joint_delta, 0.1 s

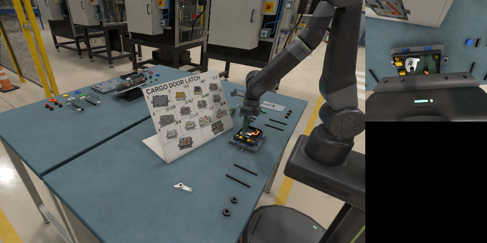R joints -24 27 117 0 36 23, 380 71 50, 0 0 -100, 2 -100 0, 8. Torso joints 487. Base. Camera 141 887 553, 51 -69 -52, -80 -60 2

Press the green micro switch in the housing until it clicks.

R500513502500485501501 B500500500
